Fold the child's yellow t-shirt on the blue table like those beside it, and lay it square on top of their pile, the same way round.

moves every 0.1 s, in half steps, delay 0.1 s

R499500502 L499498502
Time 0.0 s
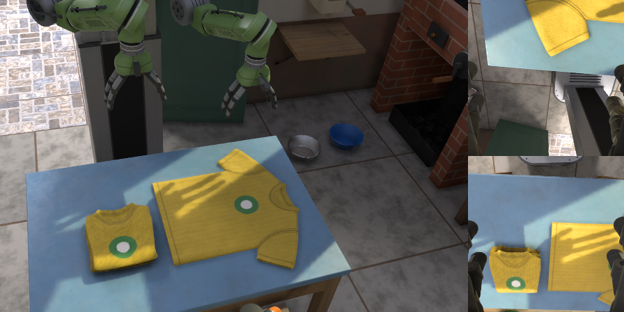C543 R451710517500600500593500536126t518426647i518574647m482574647r482426647e390668559 L531727538500600500407500464126t518574647i518426647m482426647r482574647e482680595

hold
L499500502
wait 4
B500501500
B502508500
B506519500
B511532500
B515543500
B517551500
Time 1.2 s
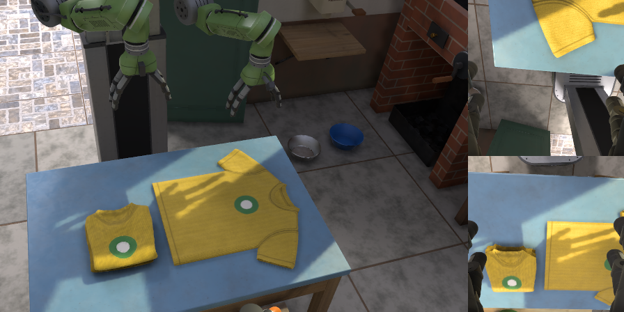C543 R456710517501600500593499536126t518426647i518574647m482574647r482426647e397668559 L537727538501600500407501464126t518574647i518426647m482426647r482574647e490680596

B518556500
B518556500
B517552500
B514544500
B511535500
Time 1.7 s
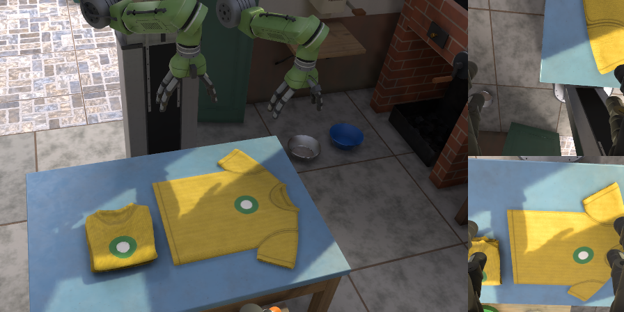C543 R488710519499600500593501536126t518426647i518574647m482574647r482426647e426668561 L569728540500600500407500464126t518574647i518426647m482426647r482574647e519680597

B507524500
hold
hold
hold
hold
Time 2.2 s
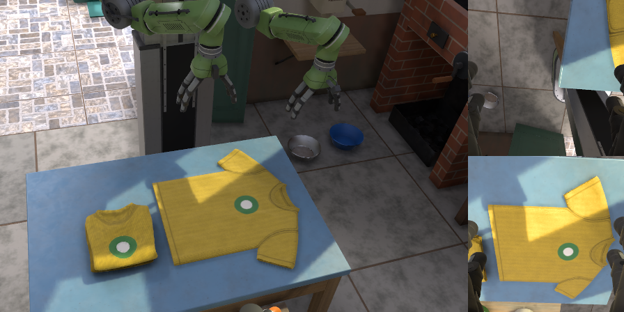C543 R499710520499600500593500536126t518426647i518574647m482574647r482426647e437668562 L580728541500600500407500464126t518574647i518426647m482426647r482574647e530680598

hold
hold
hold
hold
hold
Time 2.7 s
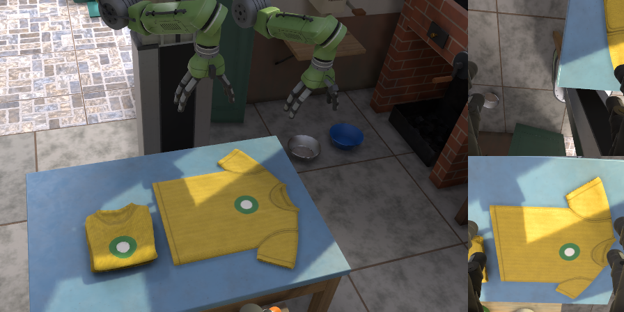C543 R498710519500600500593500536126t518426647i518574647m482574647r482426647e437668562 L579727541500600500407500464126t518574647i518426647m482426647r482574647e530680598

hold
hold
R497506500e500506500 L497506500e500506500
R499518502e500518500 L499518502e500518500
R502532501e500534500 L502532501e500534500
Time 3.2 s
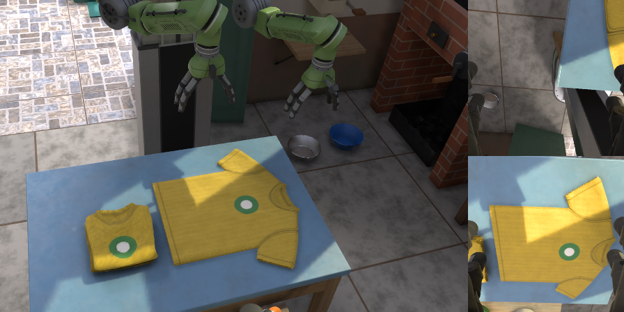C543 R498711519500600500593500536126t518426647i518574647m482574647r482426647e437669562 L579728541500600500407500464126t518574647i518426647m482426647r482574647e530681598

R502544501e500544500 L502544501e500544500
R499556502e500552500 L500556500e499550502
R499554502e499552502 L497554500e499550502
R499548502e500550500 L497548500e500548500
R497546500e500548500 L499544502e500548500
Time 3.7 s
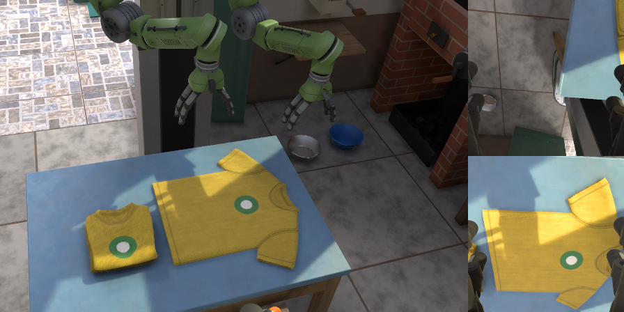C543 R498723520500600500593500536126t518426647i518574647m482574647r482426647e437680562 L579740541500600500407500464126t518574647i518426647m482426647r482574647e530692598

R497548500e500548500 L499546502e500548500
R499548502e500546500 L499546502e500548500
R499546502e500546500 L499546502e500546500
R499542502e500546500 L499544502e500544500
R499542502e500544500 L499542502e500544500
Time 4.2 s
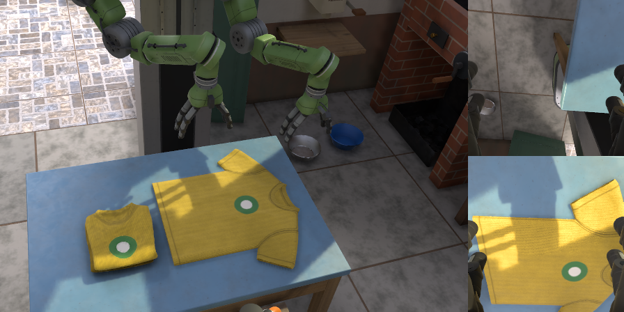C543 R498735520500600500593500536126t518426647i518574647m482574647r482426647e437693562 L579752541500600500407500464126t518574647i518426647m482426647r482574647e530704598

R499534502e500538500 L500534500e501540498
R499522502e501526498 L500522500e501530498
Le501514498
L499500502
hold
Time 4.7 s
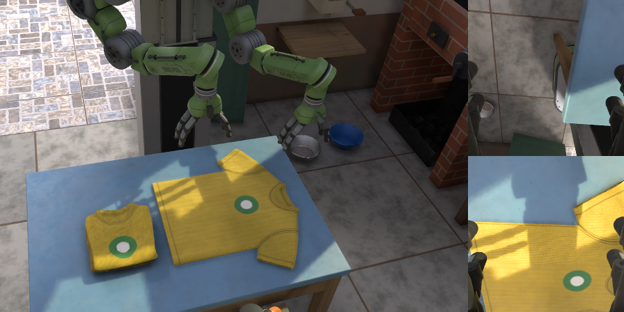C543 R498743520500600500593500536126t518426647i518574647m482574647r482426647e437701562 L579760541500600500407500464126t518574647i518426647m482426647r482574647e530713598

hold
hold
R499504492500494500500t500504500i500496500m500496500r500504500 L496500492500506500500t500496500i500504500m500504500r500496500
R496506482500488500500t500509500i500491500m500491500r500509500 L495500484500512500500t500490500i500510500m500510500r500490500
R494508471500484500500t500512500i500489500m500489500r500511500e510510493 L493502473500518500500t500488500i500512500m500512500r500488500
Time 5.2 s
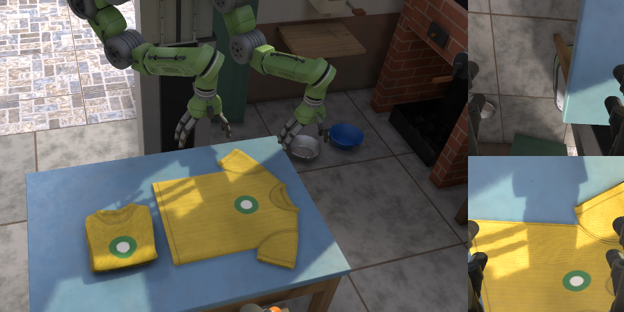C543 R498743518500600500592500539126t518429647i518571647m482571647r482429647e437701562 L578760540500600500406500466126t518571647i518429647m482429647r482571647e530713598

R493510463500480500500t500510500i500489500m500489500r500511500e514510491 L490504466500524500500t500490500i500511500m500511500r500489500
R492514457500474500500t500507500i500489500m500489500r500511500e515506489 L489502457500528500500t500493500i500511500m500511500r500489500
R491512454498472499500t500505500i500489500m500489500r500511500 L489500455500530500500t500495500i500511500m500511500r500489500
R490512453498472499500t500505500i500489500m500489500r500511500 L486502455500530500500t500495500i500511500m500511500r500489500
R491512454500472500500t500506500i500489500m500489500r500511500 L487504456499530502500t500494500i500511500m500511500r500489500
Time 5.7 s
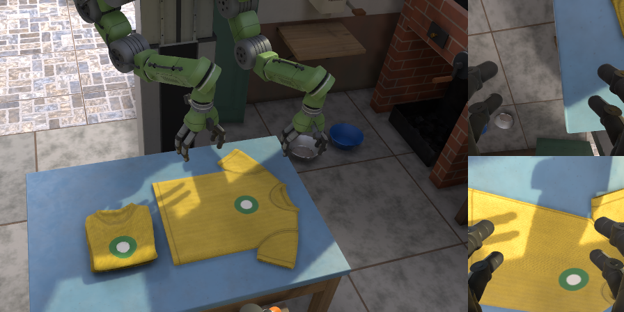C543 R496746508500600500582500557094t518443647i518553647m482553647r482447647e441702559 L576761529500600501401500489094t518557647i518447647m482447647r482553647e534714592

R490514456500472500500t500507500i500489500m500489500r500511500 L487502456497530500500t500493500i500511500m500511500r500489500
R491514454497472500500t500508500i500489500m500489500r500511500 L487502456498530499500t500492500i500511500m500511500r500489500
R490514453497472500500t500509500i500489500m500489500r500511500 L487502456500530500500t500491500i500512500m500512500r500488500
R490514453498472499500t500509500i500495500m500495500r500505500 L489502455499532502500t500491500i500505500m500505500r500495500
R490514453498472499500t500509500i500495500m500495500r500505500 L487502456499532502500t500491500i500505500m500505500r500495500
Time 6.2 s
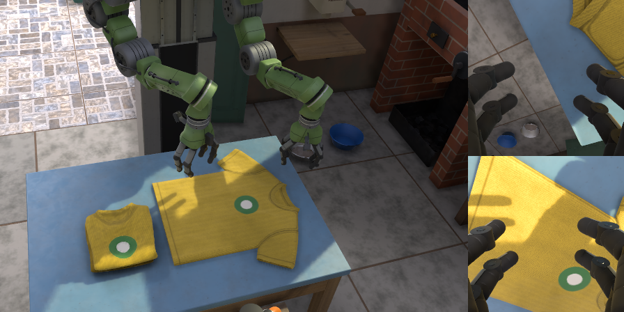C543 R494750495500600500564500576066t518455647i518537647m482537647r482463647e445702554 L573762517500600501401500517066t518545647i518464647m482464647r482536647e538715585

R491512454498472499500t500509500 L487502456498530499500t500491500
R490512456500472500500t500503499i500493499m500493499r500507499 L487500456498530499500t500497500i500508499m500508499r500492499
R490512456500472500500t500513497i500478494m500478494r500522494 L487502456500530500500t500487497i500522494m500522494r500478494
R491512454497472500500t500501500i500498500m500498500r500502500 L487502456500530500500t500498500i500501500m500501500r500499500
R491512454497472500500t500501501i500506501m500506501r500494501 L487502456497530500500t500499500i500493501m500493501r500507501
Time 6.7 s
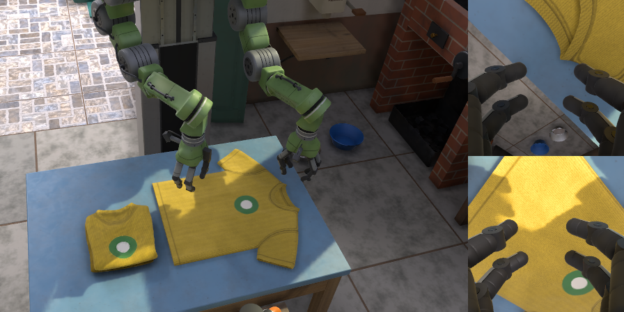C543 R492754483500600501543499590038t518469645i518523644m482523644r482477644e449702547 L570763505500600501410500544037t518531646i518478644m482478644r482522644e540715576

R491514454498472499500 L487502456497530500500
R490512453498472499500 L487502456500530500500
R490514453500472500500i500502500m500502500r500498500 L489500455500530500500i500498500m500498500r500502500
R491512454500472500500 L487500456500532500500
R491512454498472499500 L489502457498532499500
